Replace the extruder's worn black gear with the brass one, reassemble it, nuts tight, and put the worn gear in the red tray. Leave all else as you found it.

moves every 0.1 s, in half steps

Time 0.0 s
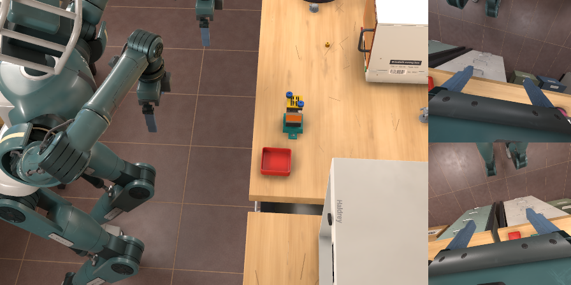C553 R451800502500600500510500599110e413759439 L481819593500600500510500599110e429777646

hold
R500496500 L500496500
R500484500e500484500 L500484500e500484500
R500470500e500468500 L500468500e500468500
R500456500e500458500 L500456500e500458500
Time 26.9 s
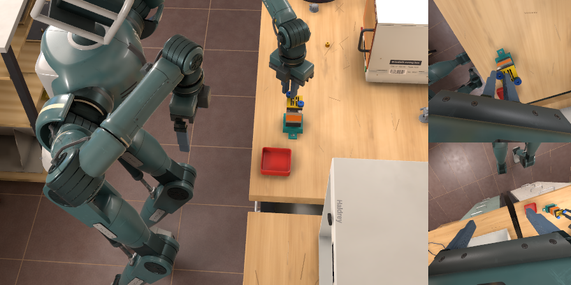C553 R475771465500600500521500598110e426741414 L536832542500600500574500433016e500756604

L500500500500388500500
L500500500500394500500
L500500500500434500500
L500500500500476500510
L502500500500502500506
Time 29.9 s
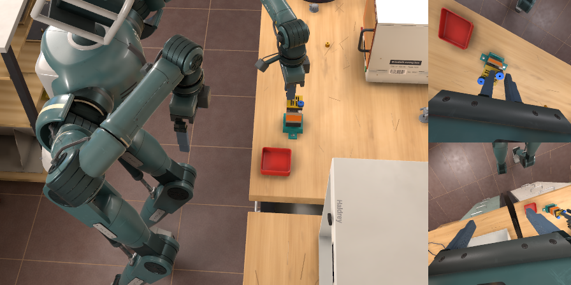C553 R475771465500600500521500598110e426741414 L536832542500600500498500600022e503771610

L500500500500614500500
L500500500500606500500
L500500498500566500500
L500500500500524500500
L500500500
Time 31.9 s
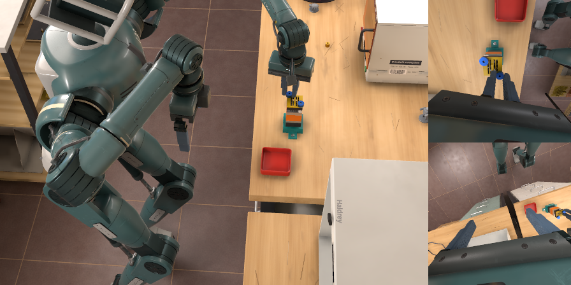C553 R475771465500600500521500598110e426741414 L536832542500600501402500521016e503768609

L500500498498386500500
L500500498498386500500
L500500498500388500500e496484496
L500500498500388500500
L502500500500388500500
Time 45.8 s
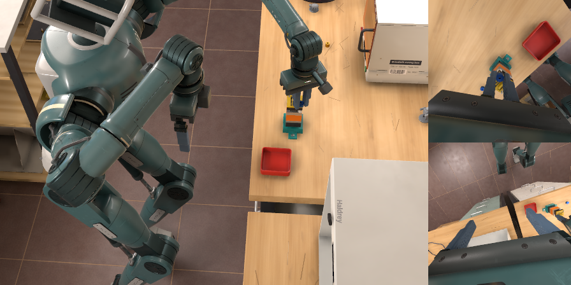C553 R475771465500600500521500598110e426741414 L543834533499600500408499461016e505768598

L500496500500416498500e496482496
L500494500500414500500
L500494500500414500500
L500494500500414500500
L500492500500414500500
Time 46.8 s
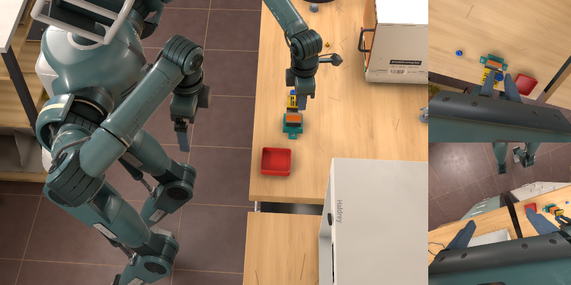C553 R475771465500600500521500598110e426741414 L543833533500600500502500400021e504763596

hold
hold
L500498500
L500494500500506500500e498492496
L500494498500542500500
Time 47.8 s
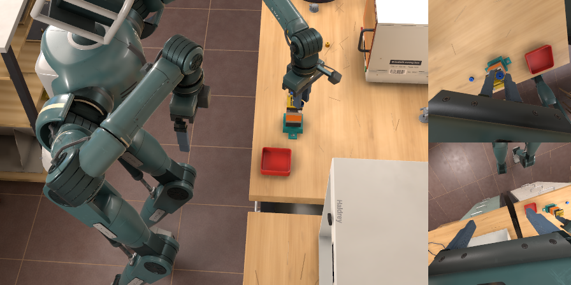C553 R475771465500600500521500598110e426741414 L543832533500600500422500437022e505766597

L500500500500606500500e502508502
L500500500500606500500
L500500500500606500500
L500500500500606500500
L500500500500606500500
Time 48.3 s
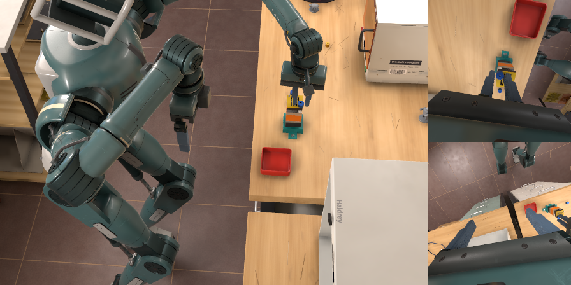C553 R475771465500600500521500598110e426741414 L543832534500600500405500530022e505769598

L500500500500606500500
L500500500500604500500e500504502
L500500500500604500500
L500500498500606500500
L500500500500600500500
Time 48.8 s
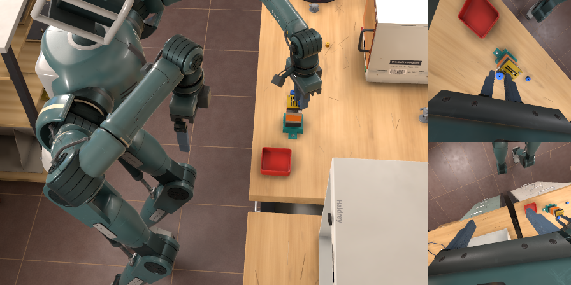C553 R475771465500600500521500598110e426741414 L543832533500600500472500596022e506772599

L500500500500562500500
L500500500500522500500
hold
hold
L500500500500494500490
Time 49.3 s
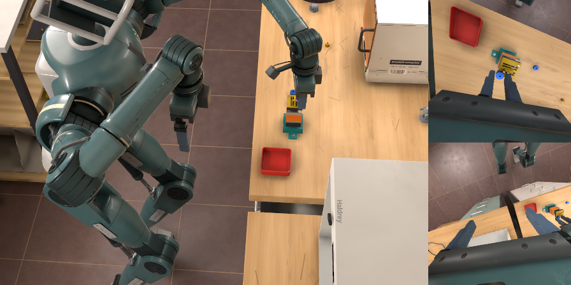C553 R475771465500600500521500598110e426741414 L543832533500600500499500600022e506773599

L500500500500482500500
L500500500500446500500
L500500500500412500500e498488498
L500500500500396500500
L500500500500392500495
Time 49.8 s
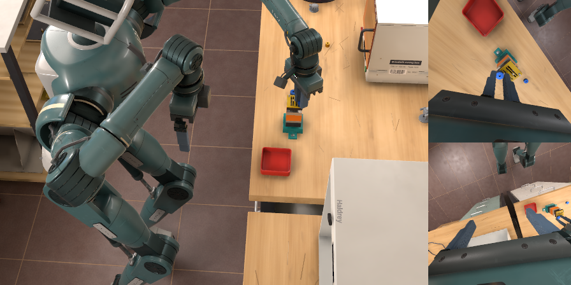C553 R475771465500600500521500598110e426741414 L543832533500600500445500584016e506771599

L500500500500392500500
L500500500500394500500e496486498
L500500500500392500500
L500500500500392500500
L500500500500392500500
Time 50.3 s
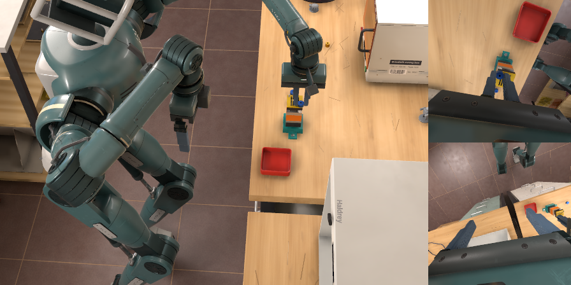C553 R475771465500600500521500598110e426741414 L543832534500600500400500509016e505768598

L500500500500392500500e496484496
L500500500500392500500
L502500500500394500500
L502500500500392500500
L502500500500392498500
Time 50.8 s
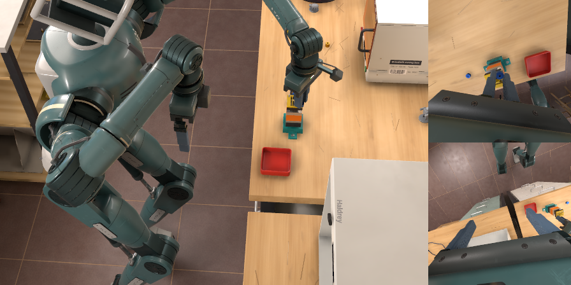C553 R475771465500600500521500598110e426741414 L542832533499600500447499415016e504765597

L502500500500392498500e494480494
L502500500500392500500
L502500500500392500500
L502500502502392500500
L502500502502392500500
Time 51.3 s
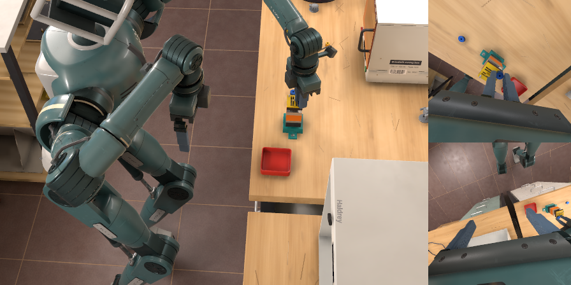C553 R475771465500600500521500598110e426741414 L542832533500600500542500409016e503760595

L502500502500392500500e492478490
L502500502500392500500
L502500502502392500500
L502500502502392500500
L502500504502400500500
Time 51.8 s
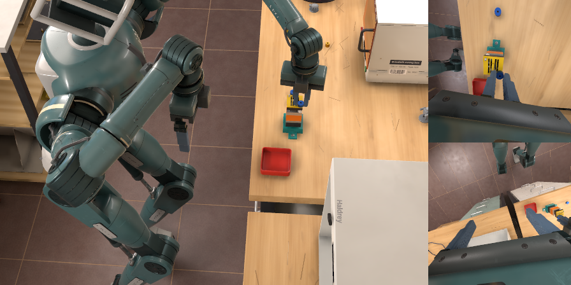C553 R475771465500600500521500598110e426741414 L543832533500600500599500487016e501755592

L502500504500438500500
L502500504500478500510
L502500504502502498506
L500500502502518500500
L498500498500556500500
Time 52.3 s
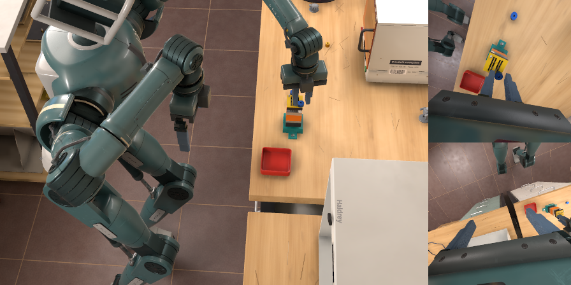C553 R475771465500600500521500598110e426741414 L543832534500600500600500509022e501754591

L500502500500592500500
L500502500500610500500
L500500500500612500500
L500500498500612500500e506514508
L498500500500614500500
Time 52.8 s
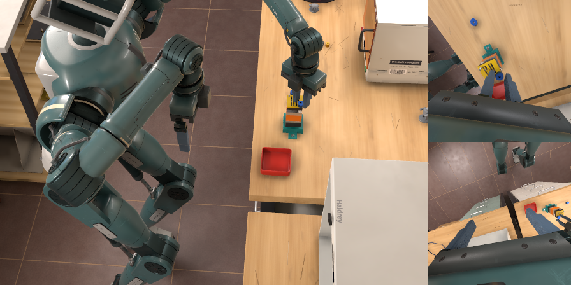C553 R475771465500600500521500598110e426741414 L543832533500600500565500424022e503759595

L500500500500614500500
L500502500500612500500
L500500498500612500500
L500500500500612500500
L500500500500614500500e502510504
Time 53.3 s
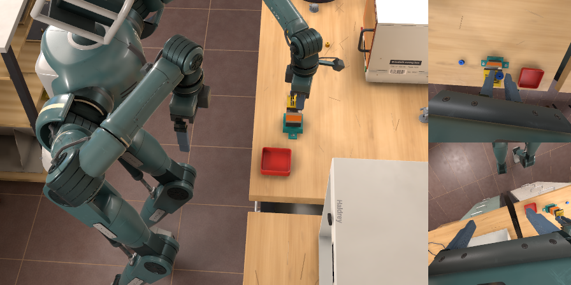C553 R475771465500600500521500598110e426741414 L543832533500600500476500403022e504764597

L500500500500614500500
L500498498500612500500
L500500500500612500500
L500502500500612500500
L500500500500612500500
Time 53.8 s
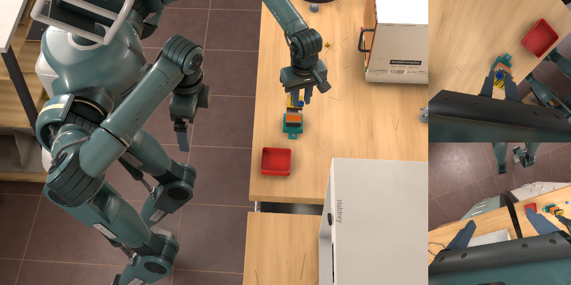C553 R475771465500600500521500598110e426741414 L543832533500600500402500482022e505768598

L500500500500614500500e502508502
L500500500500614500500
L500500500500612500500
L500500500500612500500
L500500500500614500500
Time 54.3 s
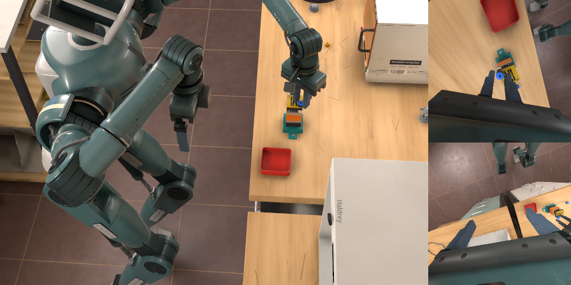C553 R475771465500600500521500598110e426741414 L543832533500600500435500576022e506771599

L500500500500614500500
L500500500500612500500e502504498
L500500500502612500500
L500500500502612500500
L500502500500606500500
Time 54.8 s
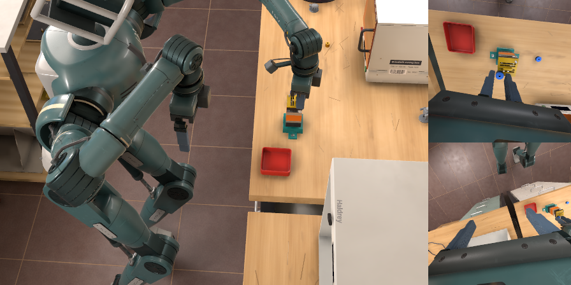C553 R475771465500600500521500598110e426741414 L543832533500600500523500597022e506773599

L500500500500568500500
hold
hold
hold
L500500500500494500490
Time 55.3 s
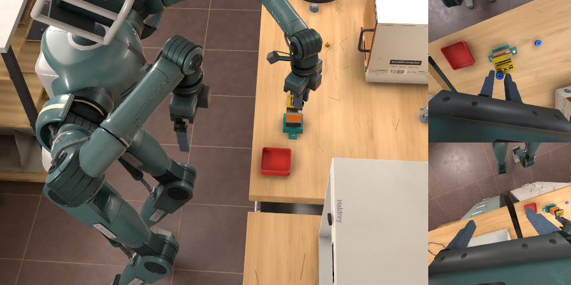C553 R475771465500600500521500598110e426741414 L543832533500600500560500580022e506774599

L500500500500480500500
L500500500500444500500
L500500500500408500500e498488498
L500500500498392500500
L500500500498388500495
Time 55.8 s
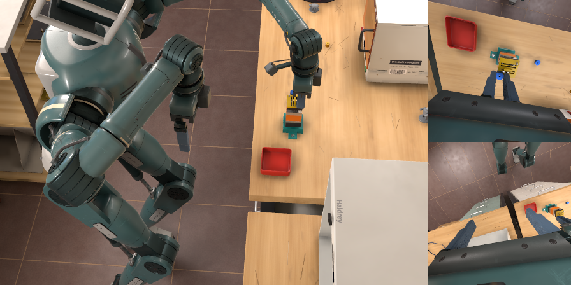C553 R475771465500600500521500598110e426741414 L543832533500600500505500600016e506772599

L500500500500388500500
L500500500500386500500
L500500500500386500500e498484494
L500500500500388500500
L500500500500388500500
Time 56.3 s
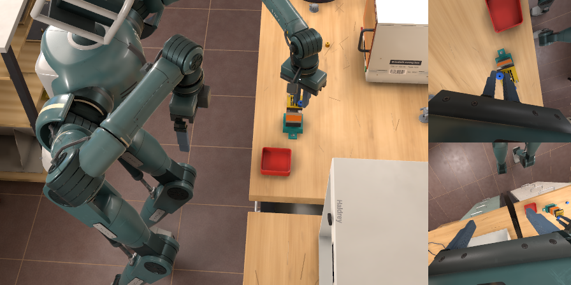C553 R475771465500600500521500598110e426741414 L543832533500600500416500554016e506770598

L500500500500388500500
L500500500500388500500
L500500500500386500500e496484496
L500500500500386500500
L500500500500388500500
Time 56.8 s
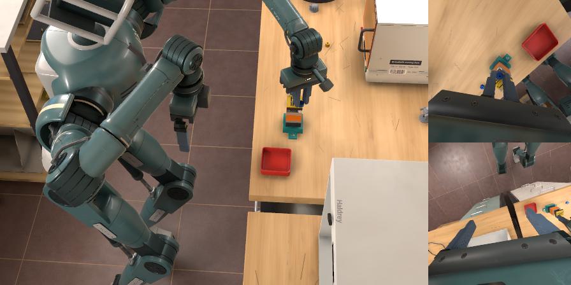C553 R475771465500600500521500598110e426741414 L543832533500600500411500454016e505766598

L500500500500388500500
L500500500500388500500e496484494
L500500500500386500500
L500500502500386500500
L500500502500388500500
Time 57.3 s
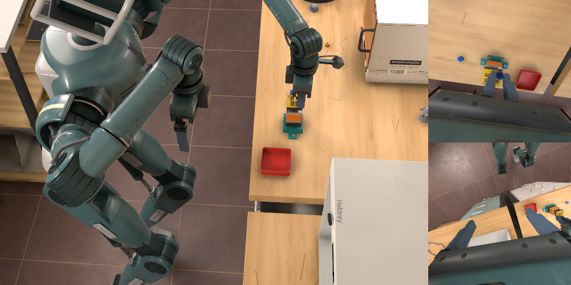C553 R475771465500600500521500598110e426741414 L543832533500600500495500400016e504763596

L500500502500388500500e494478490
L500500502500388500500
L500500502500386500500
L502500502500386500500
L502500502502388500500
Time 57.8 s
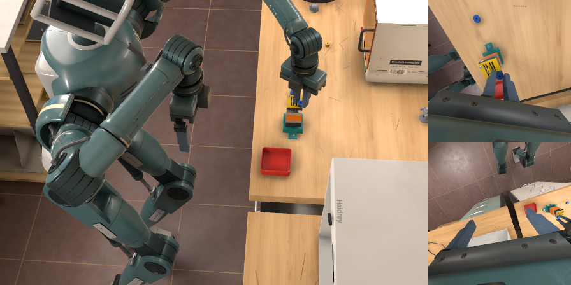C553 R475771465500600500521500598110e426741414 L543832533500600499584499446016e502758594

L502500502502388500500
L502500502500394500500
L502500502500432500500
L502500502500476500510
L502500502500502500506
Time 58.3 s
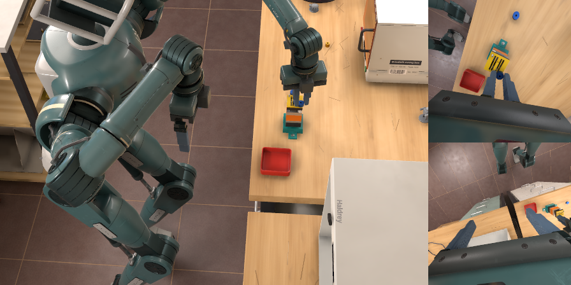C553 R475771465500600500521500598110e426741414 L543832533500600500599500514018e501754592

L500500502500520500500e498496498
L498500500500556500500
L498500498500592500500
L500500500500610500500
L500500500500612500500
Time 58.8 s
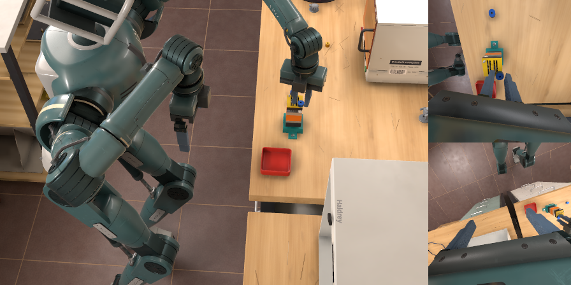C553 R475771465500600500521500598110e426741414 L543832533500600500590500456022e502757594

L500500500500612500500
L500502500500614500500
L502500500500614500500
L502500500500612500500
L500500500500612500500e504512504
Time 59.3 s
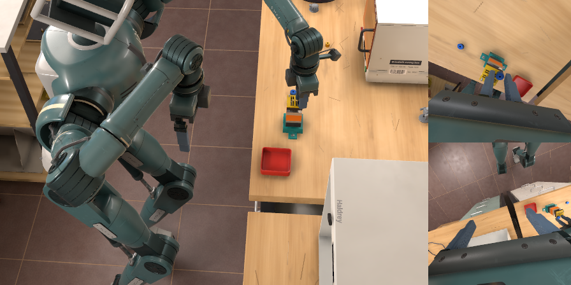C553 R475771465500600500521500598110e426741414 L543832534499600500507500400022e504763596

L500500498500612498500
L498500498500612498500
L498502500500614500500
L500500500500614500500
L500500500500612500500
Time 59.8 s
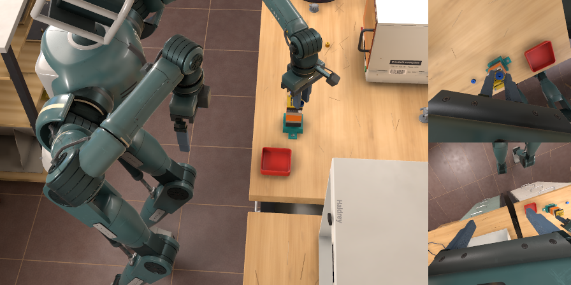C553 R475771465500600500521500598110e426741414 L543832533500600500417500444022e505767598

L500500500500612500500e502508502
L500500500500614500500
L500500500500614500500
L500500500502612500500
L500500500500612500500
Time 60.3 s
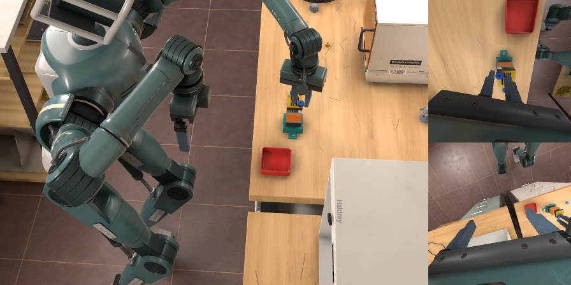C553 R475771465500600500521500598110e426741414 L543832533500600500410500544022e506770599

L500500500500614500500
L500500500500614500500e502506500
L500500500500612500500
L500500500500612500500
L500502500502612500500
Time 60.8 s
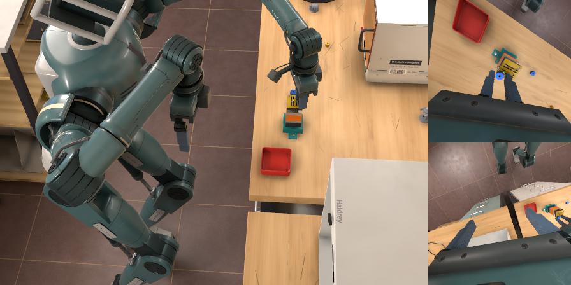C553 R475771465500600500521500598110e426741414 L543832533500600500493500600022e506773599

L500500500502614500500
L500500498500606500500
L500500500500566500500
L500500500500524500500
hold
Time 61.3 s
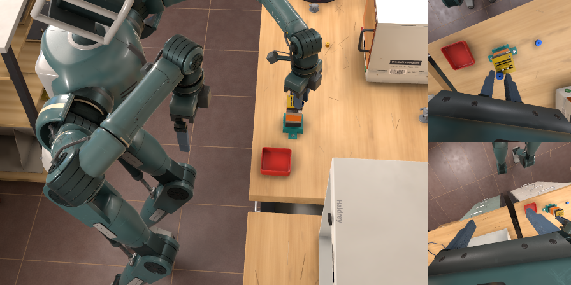C553 R475771465500600500521500598110e426741414 L543832533500600500560500580022e506775599

hold
L500500500500494500490
L500500500500480500500e498490498
L500500500500444500500
L500500500500408500500
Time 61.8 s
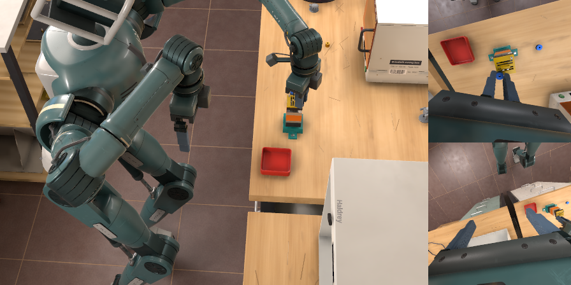C553 R475771465500600500521500598110e426741414 L543832533500600500544500590016e506773599

L500500500500392500500
L500500500500388500495
L500500500500386500500
L500500500500386500500e498484496
L500500500500386500500
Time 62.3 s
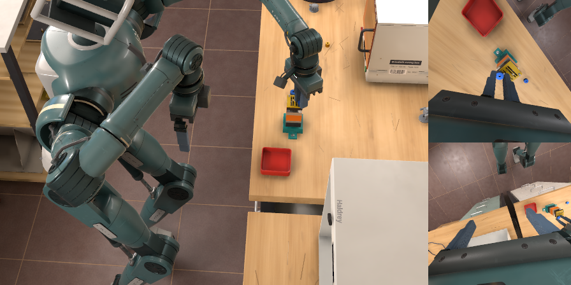C553 R475771465500600500521500598110e426741414 L543832533500600500454500589016e506771599

L500500500500388500500
L500500500500388500500
L500500500500388500500
L500500500500386500500e496484496
L500500500500386500500
